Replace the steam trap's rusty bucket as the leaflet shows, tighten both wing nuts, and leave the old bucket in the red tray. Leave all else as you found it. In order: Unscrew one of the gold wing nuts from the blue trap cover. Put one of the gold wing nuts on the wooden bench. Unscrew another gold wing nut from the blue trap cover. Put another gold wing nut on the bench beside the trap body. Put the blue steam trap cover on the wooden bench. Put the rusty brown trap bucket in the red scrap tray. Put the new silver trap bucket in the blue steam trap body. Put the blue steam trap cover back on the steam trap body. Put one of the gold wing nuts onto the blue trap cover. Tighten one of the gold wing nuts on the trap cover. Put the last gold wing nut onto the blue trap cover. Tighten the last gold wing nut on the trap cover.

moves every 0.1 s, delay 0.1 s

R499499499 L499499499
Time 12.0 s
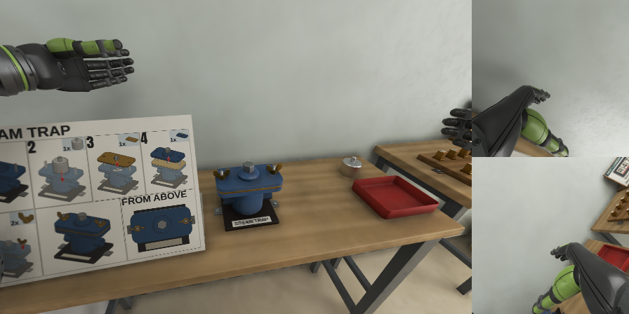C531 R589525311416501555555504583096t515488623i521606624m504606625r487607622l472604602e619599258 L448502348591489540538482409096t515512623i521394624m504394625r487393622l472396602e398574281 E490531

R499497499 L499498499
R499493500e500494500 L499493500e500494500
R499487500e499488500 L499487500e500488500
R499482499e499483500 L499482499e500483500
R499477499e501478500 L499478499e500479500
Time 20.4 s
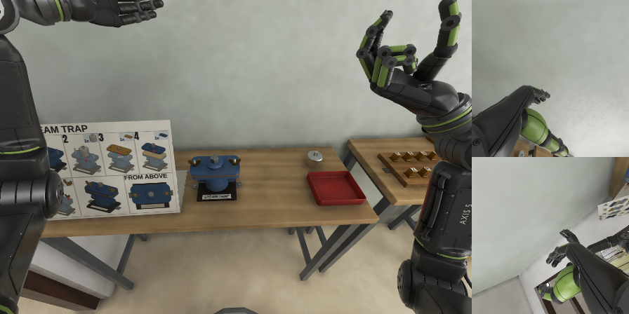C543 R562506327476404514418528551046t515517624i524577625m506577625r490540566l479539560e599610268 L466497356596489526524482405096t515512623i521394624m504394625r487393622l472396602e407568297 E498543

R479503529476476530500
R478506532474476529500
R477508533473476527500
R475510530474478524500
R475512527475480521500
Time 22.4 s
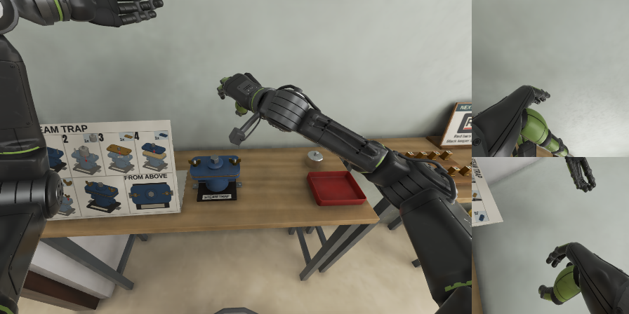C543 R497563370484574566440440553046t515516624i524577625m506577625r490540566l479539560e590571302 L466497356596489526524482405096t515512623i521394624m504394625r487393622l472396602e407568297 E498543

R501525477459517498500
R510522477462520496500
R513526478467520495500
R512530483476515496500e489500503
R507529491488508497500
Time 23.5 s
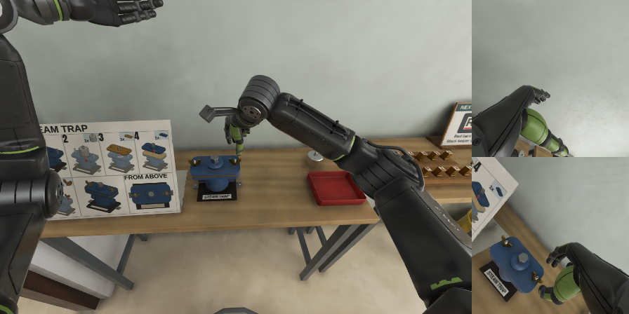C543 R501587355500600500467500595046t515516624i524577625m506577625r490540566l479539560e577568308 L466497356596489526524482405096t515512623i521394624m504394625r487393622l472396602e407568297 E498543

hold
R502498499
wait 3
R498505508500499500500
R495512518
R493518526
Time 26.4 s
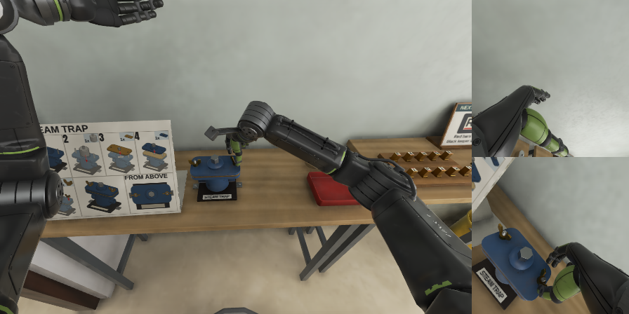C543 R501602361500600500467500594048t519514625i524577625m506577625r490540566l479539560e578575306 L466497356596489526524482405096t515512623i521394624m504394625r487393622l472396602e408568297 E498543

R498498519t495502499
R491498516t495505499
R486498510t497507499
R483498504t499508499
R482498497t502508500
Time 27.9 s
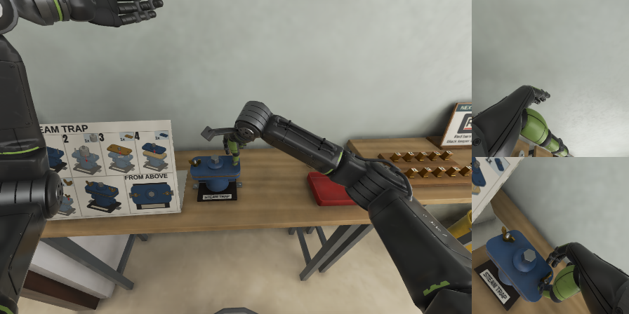C543 R500602359500600500467500594043t521519625i524577625m506577625r490540566l479539560e577576306 L466497356596489526524482405096t515512623i521394624m504394625r487393622l472396602e408568297 E498543

R508498518t494496500
R500498519t493500500
R493498517t493503500
R486498512t495506499
R482498505t498508499
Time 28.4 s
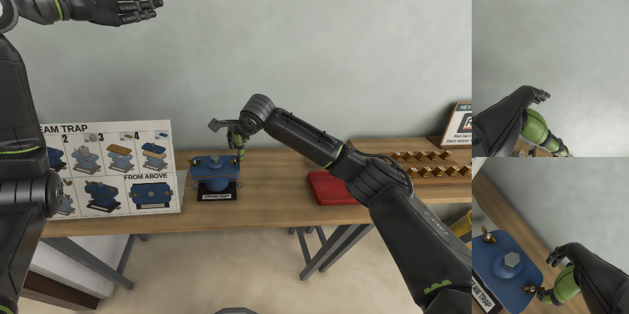C543 R501602368500600499467501594053t514509625i524577625m506577625r490540566l479539560e574574307 L466497356596489526524482405096t515512623i521394624m504394625r487393622l472396602e407568297 E498543

R482498497t501509499
R484498491t503508500
R488498484t505507500
R493499480t506504501
R501499480t507501501
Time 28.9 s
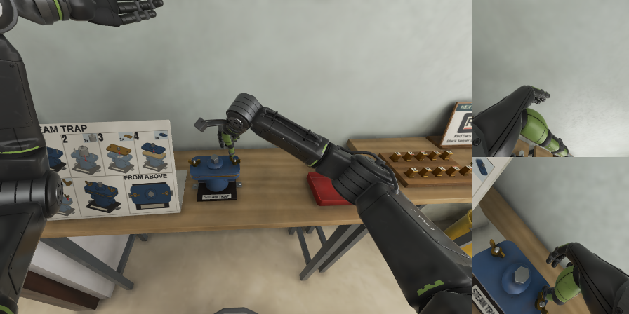C543 R493601366500600500466500594043t510519623i524577625m506577625r490540566l479539560e568573308 L466497356596489526524482405096t515512623i521394624m504394625r487393622l472396602e407568296 E498543

R509500481t506497501
R515500486t505494501
R519499493t503492501
R520499501t500491501e515498497
R519499508t498492500e513496498
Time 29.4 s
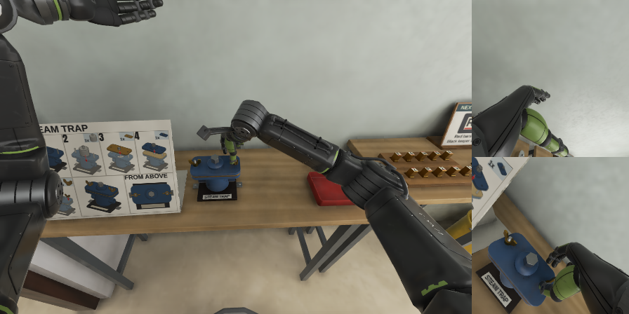C543 R498601359500600500467500594041t520521624i524577625m506577625r490540566l479539560e575576306 L466497356596489526524482405096t515512623i521394624m504394625r487393622l472396602e408568296 E498543

R514499513t495494500
R508498518t494496500
R500497519t493500500
R494498517t493503499
R487498512t494506499
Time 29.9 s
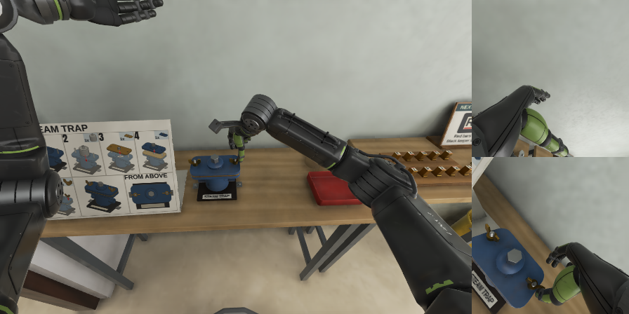C543 R502601366500600499467501594053t518509625i524577625m506577625r490540566l479539560e576574307 L466496356596489526524482405096t515512623i521394624m504394625r487393622l472396602e407568297 E498543

R483498506t497508499
R482498498t500509500
R483498491t503509500
R488498484t505507500
R493499480t506505500
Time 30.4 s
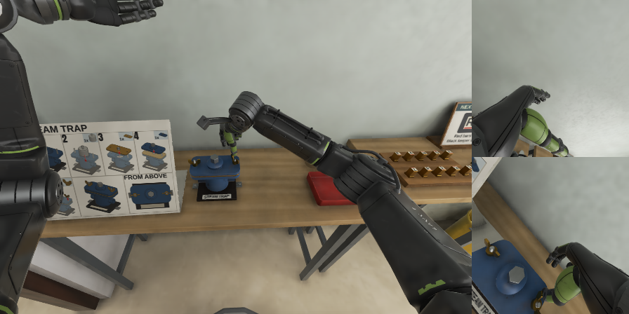C543 R495601369500600500467500594048t509514624i524577625m506577625r490540566l479539560e568573308 L466497356596489526524482405096t515512623i521394624m504394625r487393622l472396602e407568296 E498543

R501500480t507501501
R509500481t506498501
R516499487t501496501
R519499493t499496500
R518499501
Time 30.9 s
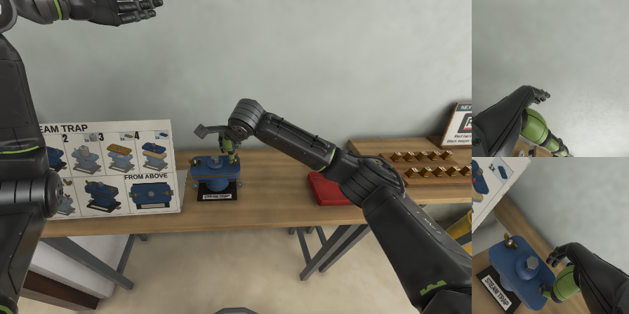C543 R496601360500600500467500594042t516520624i524577625m506577625r490540566l479539560e573575307 L466496356596489526524482405096t515512623i521394624m504394625r487393622l472396602e408568297 E498543

R516499507
R509499508
R502499506
R499498503
hold
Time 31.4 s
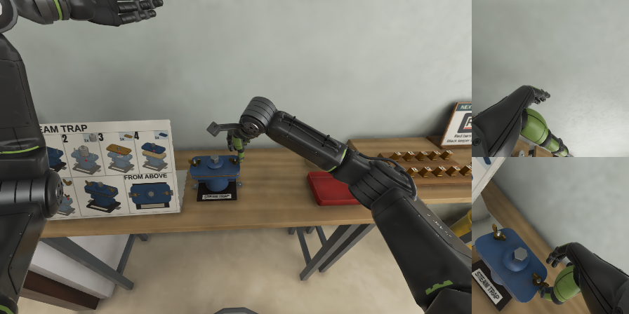C543 R502601362500600500467500594046t515516624i524577625m506577625r490540566l479539560e577575306 L466497356596489526524482405096t515512623i521394624m504394625r487393622l472396602e407568297 E498543

hold
R501499499
R501500498t500505500i500495500m500495500e502497500
R500501491
R498501483t500505500i500495500
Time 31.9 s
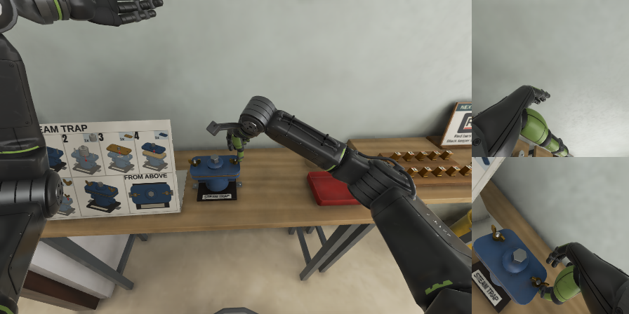C543 R502601363500600500467500594044t515517624i524576625m506576625r490540566l479539560e577575306 L466497356596489526524482405096t515512623i521394624m504394625r487393622l472396602e408568297 E498543

R498504483t500504500i500495500m500495500
R499505488t500504500i500495500
Ri500495500m500496500
Rt500504500i500495500m500495500
R501499499t500504500i500495500
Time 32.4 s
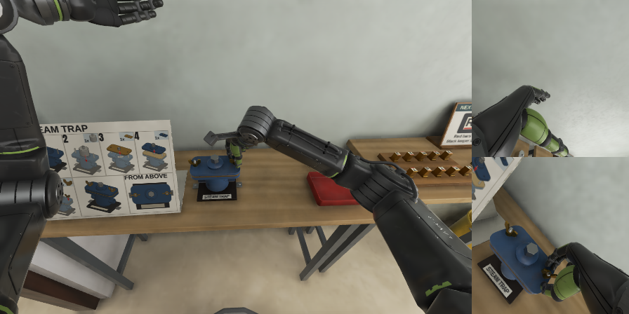C543 R501603356500600500467500594029t515524624i524568625m506569625r490540566l479539560e578577305 L466497356596489526524482405096t515512623i521394624m504394625r487393622l472396602e407568297 E498543

Rt500504500i500495500m500495500
Rt500504500i500495500m500495500
Rt500504500i500495500m500495500
Rt500504500i500495500m500495500
Rt500504500i500494500m500495500
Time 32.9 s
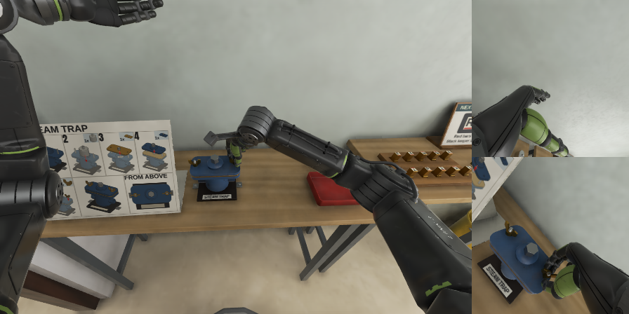C543 R501603356500600500467500594017t515529624i524560626m506561625r490540566l479539560e578577305 L466497356596489526524482405096t515512623i521394624m504394625r487393622l472396602e408568297 E498543

Rt500505500i500494500m500495500
Rt500502499i499498499m500499499
Rt500507498i499497498m500498498r500500498l500500498
Rt501512496i498495497m500496497r500500497l501500497
Rt501513496i499494498m500495498
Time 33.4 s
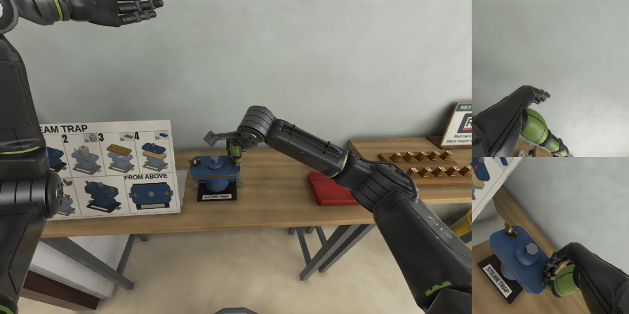C543 R501603356500600500467500594011t515531624i524557626m506558625r490540566l478539560e578577305 L466497356596489526524482405096t515512623i521394624m504394625r487393622l472396602e408568296 E498543

Ri499493498m500494498r500500497l501501497
Rr500500497
Rl501500498
R501498499r500500497l500500498
R501493499501499500500
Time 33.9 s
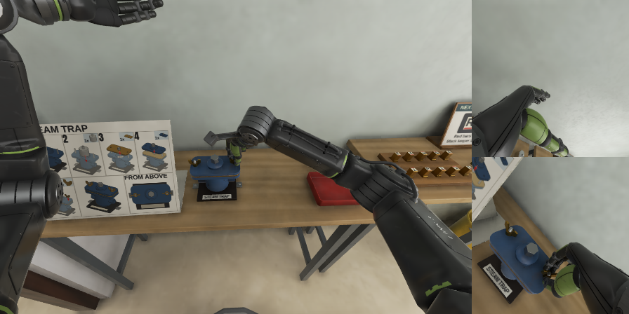C543 R501603356500600500467500594009t515533624i524556626m506558625r490540562l479540556e578577305 L466497356596489526524482405096t515512623i521394624m504394625r487393622l472396602e408568297 E498543

R501488499501498500500r500501497l500500498
R501485499500497500500
R500485499500497500500t502511496r500501498l500501498
R500484499500498500500
R503484499
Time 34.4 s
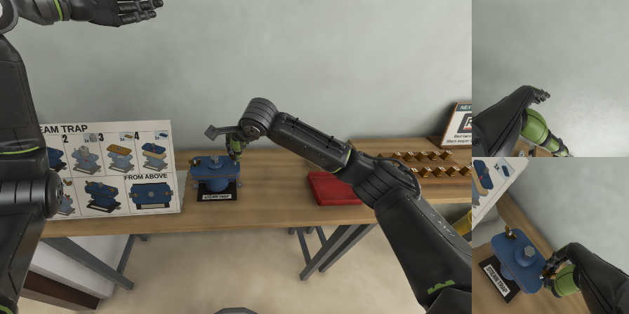C543 R501598356500600501463499593009t515533624i524556626m506558625r490541558l479540553e578574306 L466497356596489526524482405096t515512623i521394624m504394625r487393622l472396602e407568297 E498543

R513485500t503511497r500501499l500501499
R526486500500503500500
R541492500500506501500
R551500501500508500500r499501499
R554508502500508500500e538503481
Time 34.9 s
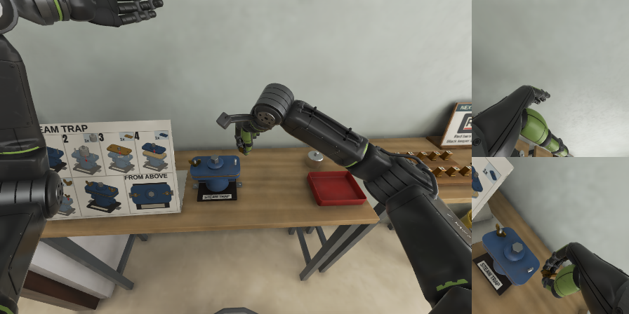C543 R511592357500600501466499594009t516533624i524556626m506558625r490542557l478542551e586572304 L466497356596489526524482405096t515512623i521394624m504394625r487393622l472396602e408568296 E498543

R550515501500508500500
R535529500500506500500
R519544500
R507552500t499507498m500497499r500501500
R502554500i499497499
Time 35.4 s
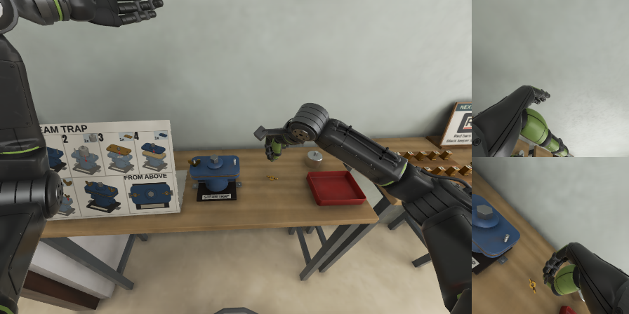C543 R532604358500600501477499597000t517541622i523552624m506553623r490542556l478542551e601577294 L466497356596489526524482405096t515512623i521394624m504394625r487393622l472396602e407568297 E498543

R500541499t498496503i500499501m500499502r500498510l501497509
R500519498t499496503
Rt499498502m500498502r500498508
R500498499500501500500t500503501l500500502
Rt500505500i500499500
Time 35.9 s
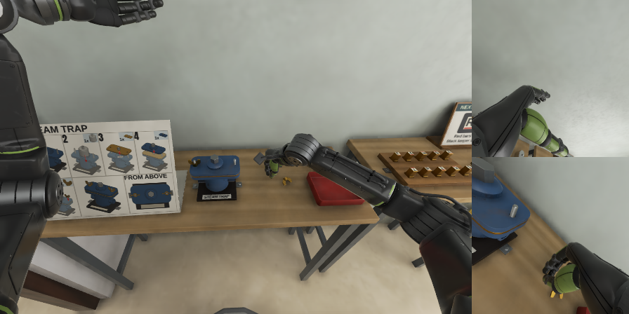C543 R532622358500600500477499597000t515538624i523551625m506552625r490540565l479539560e601585289 L466497356596489526524482405096t515512623i521394624m504394625r487393622l472396602e407568297 E498543

Rt500503499m500499499
R500499499t501504498i500499500m500498499
Rt518505498i503514503m501507503r500500502
Rt538523488i506550500m502538508r500503524l501498507
Rt545537474i508576484m500577496r496536552l495513535
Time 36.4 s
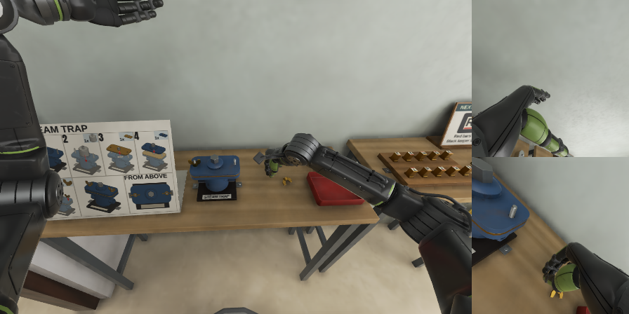C543 R532621358500600500478500598000t518542624i524554626m506551626r490540566l478539560e601585290 L466497356596489526524482405096t515512623i521394624m504394625r487393622l472396602e407568297 E498543

Rt531547461i501574469m498584481r493588540l486551543
Rt506545459i498545472m496560474r491596511l479580520
Rt493530472i496519484r497568484l485571493
Rt494511490i497502498r500526483l493532486
Rt498498504i499494506m500490507r501506495l500508493
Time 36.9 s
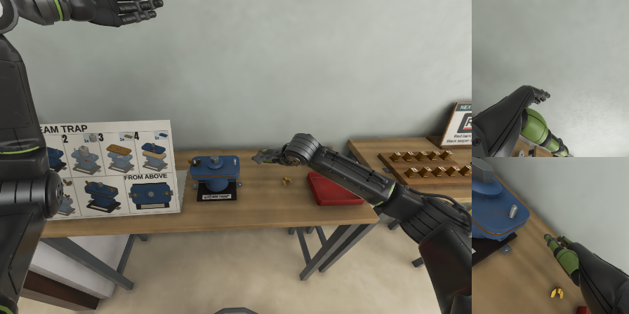C543 R532622358500600500478500598028t562600576i528641600m505646610r481634607l460610597e601585290 L466497356596489526524482405096t515512623i521394624m504394625r487393622l472396602e407568297 E498543

Rt495490512i501485513m500438518r502467517l502490507
Rt486485516i503481515m501399488r506414508l509450512
Rt477481514i502479514m501410448r507400466l517422485
Rt479485508m501453443r505434440l515434460
Rt487492504i500490505l512470453
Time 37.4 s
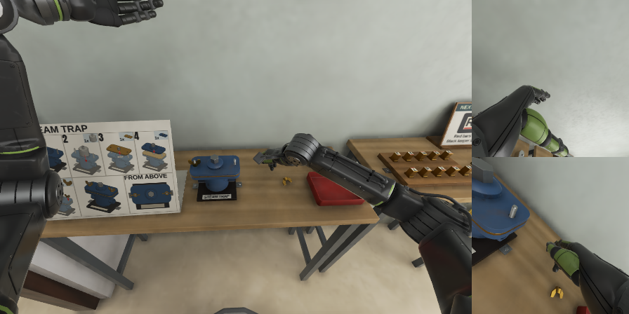C543 R532622358500600500478500598000t546588591i529621616m505548601r488558610l466567603e601585290 L466497356596489526524482405096t515512623i521394624m504394625r487393622l472396602e407568297 E498543

Ri500494503
Rt499498501m500501494r500501494
R503499498502501500500r500500498l500501497
R510499495506503500500
R518500490511505501500t500499499
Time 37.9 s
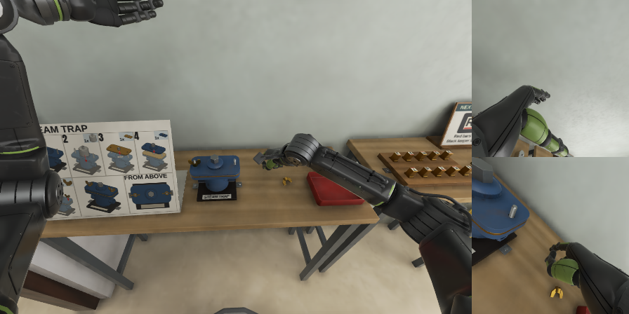C543 R533621358500600501479499598000t533579595i529610622m505540565r490538559l478537555e602585289 L466497356596489526524482405096t515512623i521394624m504394625r487393622l472396602e407568297 E498543

R527502485518508501500
R533504482522511501500
R535505481523511502500
R533507482523511502500
R528515485520510501500
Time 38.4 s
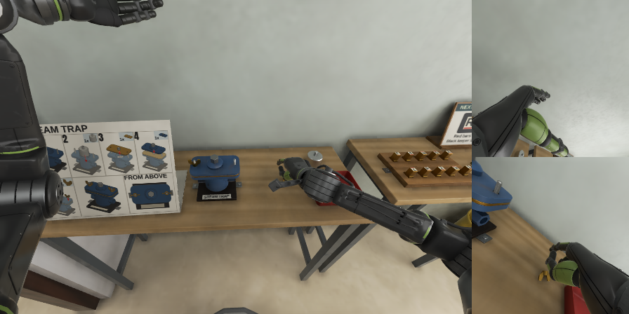C543 R547623352500594533495467594000t533578594i529610622m505540564r490538559l478538555e615589272 L466497356596489526524482405096t515512623i521394624m504394625r487393622l472396602e407568297 E498543

R521522489515507501500
R511524494508503500500
R503519497503501500500
R500510499
hold
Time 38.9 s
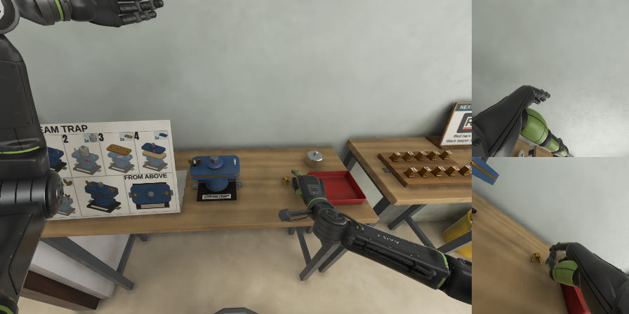C543 R556633348503585553505447585000t533578594i529610622m505540564r490538559l478538555e618595259 L466497356596489526524482405096t515512623i521394624m504394625r487393622l472396602e407568297 E498543

hold
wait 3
R499498499
hold
R499499499
hold
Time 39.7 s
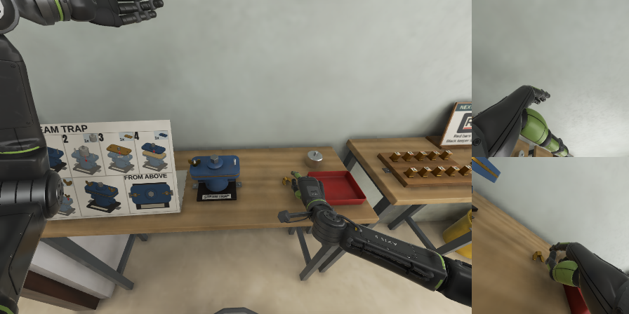C543 R556634348503585553505447585000t533578594i529610622m505540564r490538559l478538555e618595258 L466497356596489526524482405096t515512623i521394624m504394625r487393622l472396602e407568297 E498543

hold
R492501499e495503506
R484504498
R486506498
R493508498
R497508498
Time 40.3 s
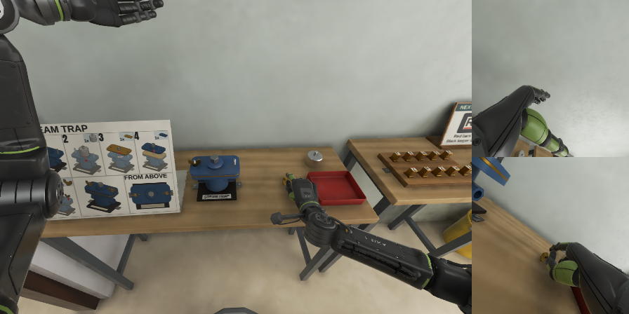C543 R552636348503585553505447585000t533578594i529610622m505540564r490538559l478538555e615598260 L466497356596489526524482405096t515512623i521394624m504394625r487393622l472396602e407568297 E498543

R499507499
hold
R500500499i500501499
hold
hold
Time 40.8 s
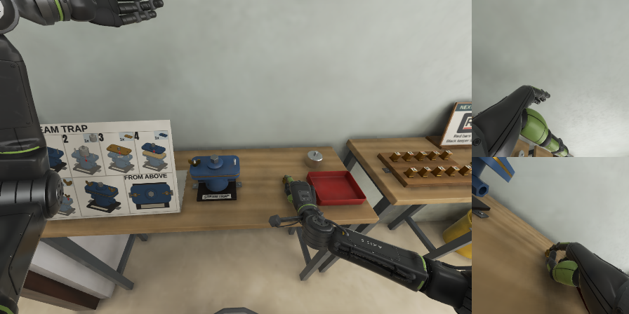C543 R551639347503585553505447585000t533578594i529611621m505540564r490538559l478538555e614600260 L466497356596489526524482405096t515512623i521394624m504394625r487393622l472396602e407568297 E498543

Ri500499500
R500500499
Ri500499501
R500501499
hold
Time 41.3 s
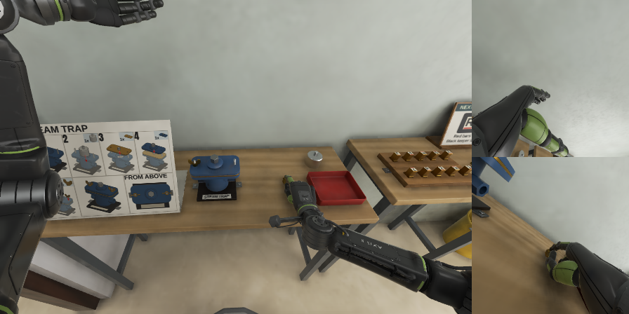C543 R551639347503585553505447584000t533578594i529611621m505540564r490538559l478538555e614600260 L466497356596489526524482405096t515512623i521394624m504394625r487393622l472396602e407568297 E498543

R500501499
R500501499
Ri499497501
Ri499496501
hold
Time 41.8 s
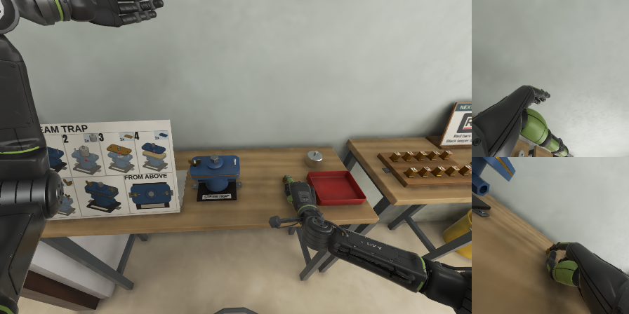C543 R551639347503584553505447584000t533578594i529612621m505540564r490538559l478538555e614600260 L466497356596489526524482405096t515512623i521394624m504394625r487393622l472396602e407568297 E498543

Ri499496501
Ri499495502
R500501501
R499501501
R499500501i500494502
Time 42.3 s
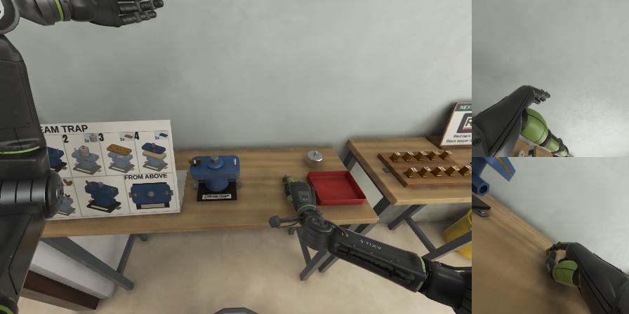C543 R551639348503584554505446584000t533578594i528612621m505540564r490538559l478538555e614600260 L466497356596489526524482405096t515512623i521394624m504394625r487393622l472396602e407568297 E498543

R499500502
R499501502i500494502
R499501501i499494502
R499500501
R499500502
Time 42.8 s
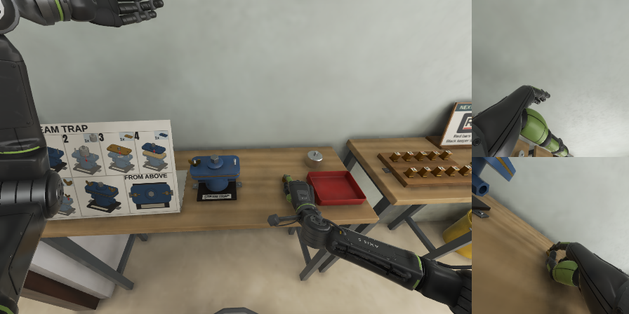C543 R550639349503584554505446584000t533578594i529611621m505540564r490538559l478538555e613601261 L466497356596489526524482405096t515512623i521394624m504394625r487393622l472396602e407568297 E498543

R498501502i500494502
R498501502
R499501502
R499501502
R499501502i500495502
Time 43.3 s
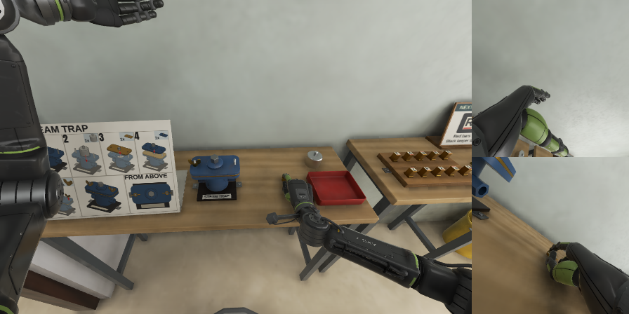C543 R550639350503584554505446584000t533578594i529610621m505540564r490538559l478538555e612601262 L466497356596489526524482405096t515512623i521394624m504394625r487393622l472396602e407568297 E498543

R499501502
R499501502
R499501502
R499501501
R499501501i499495502
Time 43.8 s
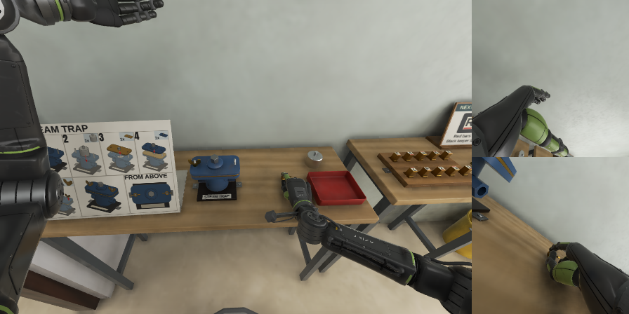C543 R549639352503584554505446584000t533578594i530610621m505540564r490538559l478538555e611602263 L466497356596489526524482405096t515512623i521394624m504394625r487393622l472396602e407568297 E498543

R500501501
R500501502
R499501502i498495502
hold
R499500501i498496502
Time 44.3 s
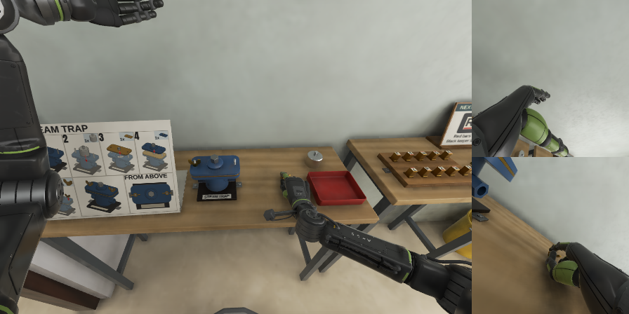C543 R548639353503584554505446584000t533578594i529609622m505540564r490538559l478538555e610602263 L466497356596489526524482405096t515512623i521394624m504394625r487393622l472396602e407568297 E498543

R499500502i499498501
R499499502i501503499
R499500502i501504498
R499500502
R499500501
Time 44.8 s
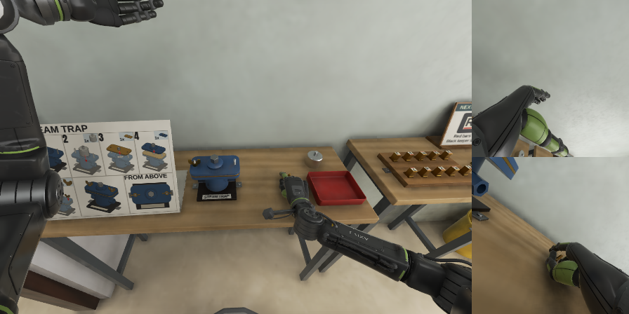C543 R547640354503585553505447585000t533578594i529609622m505540564r490538559l478538555e609603264 L466497356596489526524482405096t515512623i521394624m504394625r487393622l472396602e407568297 E498543

R499501501
R499501501
R499500501
hold
Rt499500501
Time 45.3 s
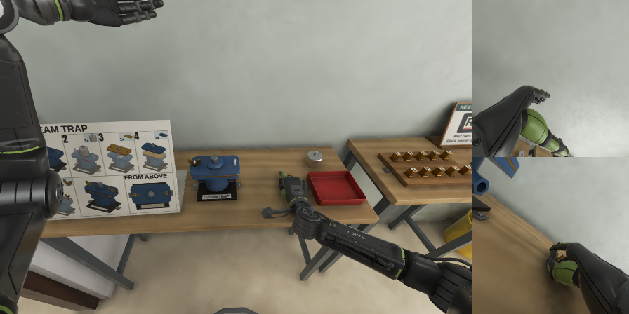C543 R547641355503585553505447585000t533578594i529610621m505540564r490538559l478538555e609603265 L466497356596489526524482405096t515512623i521394624m504394625r487393622l472396602e407568297 E498543

hold
R500497500
R498488502
R496477505
R497464504
R498454501
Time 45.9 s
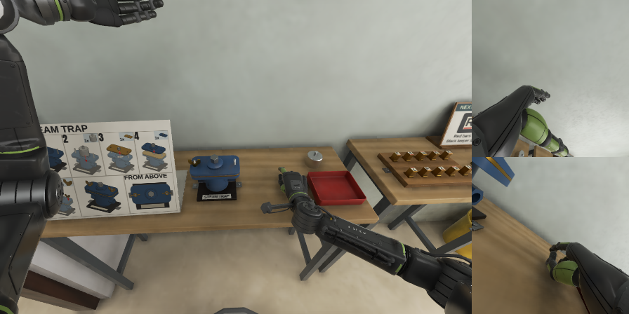C543 R546635356503585553505447585000t532578595i529610621m505540564r490538559l478538555e608602266 L466497356596489526524482405096t515512623i521394624m504394625r487393622l472396602e407568297 E498543

R500458499e506484512
R500470499
R500483499499500500500
hold
hold
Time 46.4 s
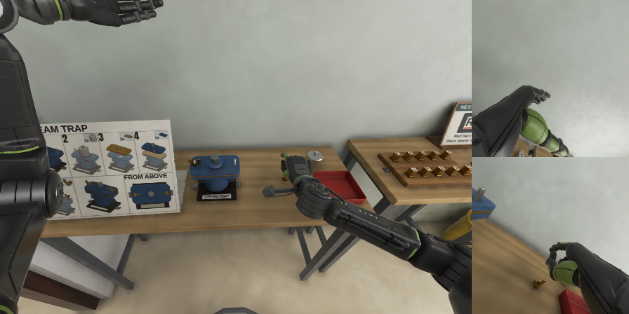C543 R546618356503585552505448585000t532578595i529610621m505540564r490538559l478538555e611596271 L466497356596489526524482405096t515512623i521394624m504394625r487393622l472396602e407568297 E498543

hold
Rt500498502m500500501
Rt499485515i499499501m500498513
Rt494453531i497496503m500510541r500500502l501500501
Rt489430528i496497502m500541557r500501505l501500502
Rt486428514i496495502m501565546
Rt488456502i498498501m501556522l501501504
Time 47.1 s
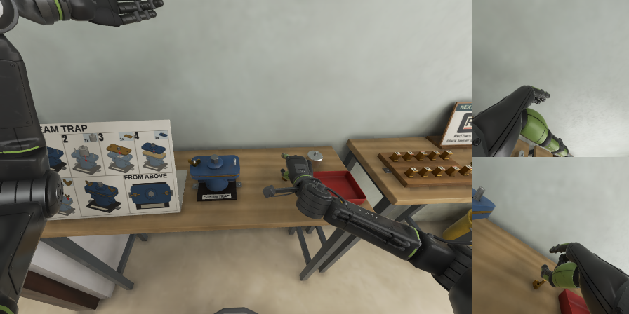C543 R546619356503585552505448585024t528539624i526608623m505548604r490538561l478538556e611596271 L466497356596489526524482405096t515512623i521394624m504394625r487393622l472396602e407568297 E498543

Rt493475496
Rt496489497i500504499m501511500r500501501
Rr500501501
R496492500499499500500t499512501i500488501m500489500r500501502
R488481500495498500500t500514501i500486501m500489499
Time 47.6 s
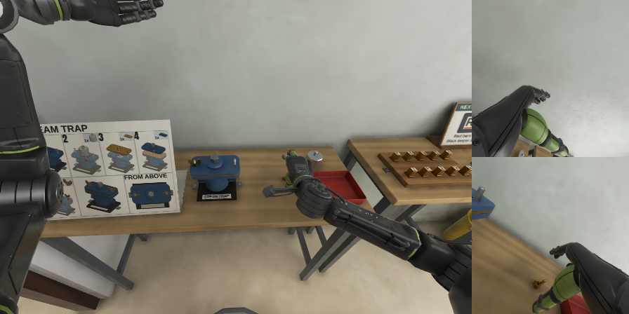C543 R546619356503585552505448585096t515489623i524605624m507605626r490539565l479539559e611596271 L466497356596489526524482405096t515512623i521394624m504394625r487393622l472396602e407568297 E498543

R480469500491498500500t500513500i500487500m500490499
R472459501488498500500t500509499i500490499m500489499
R468455501487497499500t500511500i500489500m500488500
R466454501487496499500t500507500i500488500m500488500e466477543
R462460500487496500500t500505500i500494500m500494500e462476541
